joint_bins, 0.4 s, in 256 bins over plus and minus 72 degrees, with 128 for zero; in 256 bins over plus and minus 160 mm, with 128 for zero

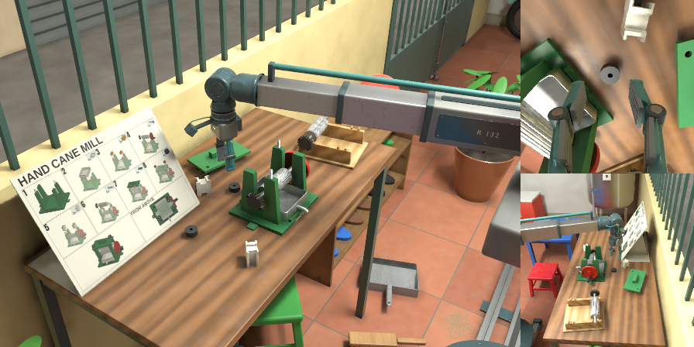R joints -15 91 176 180 0 -91 -45, 835 217 113, -1 0 -100, 87 -49 0, 46. Torso joints 637. Camera 77 1194 883, 46 -70 -55, -84 -55 0

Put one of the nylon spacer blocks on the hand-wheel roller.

128 126 140 140 128 130 138 122 128
